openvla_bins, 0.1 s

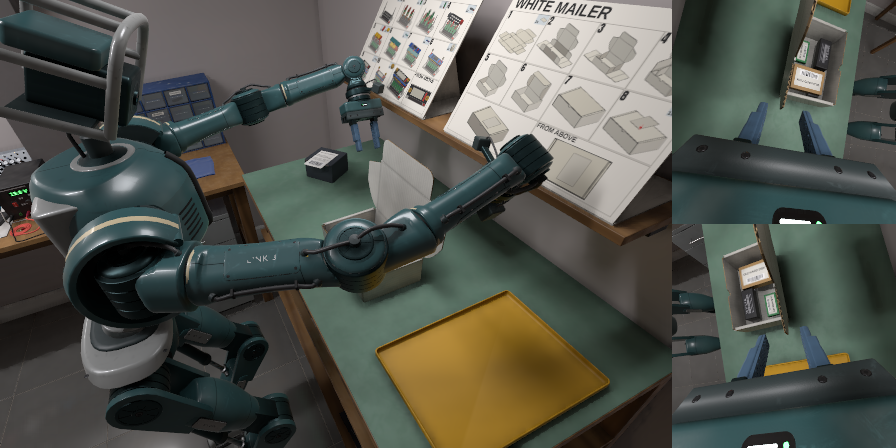R 242 -16 754, -22 40 89, 92 -23 33, 45. L 90 -220 1042, 20 98 9, -92 22 -33, 45. Base. Camera 703, -8 -79 -61

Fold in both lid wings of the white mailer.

128 128 128 128 128 128 103 128 128 128 128 128 128 105 128 128 128
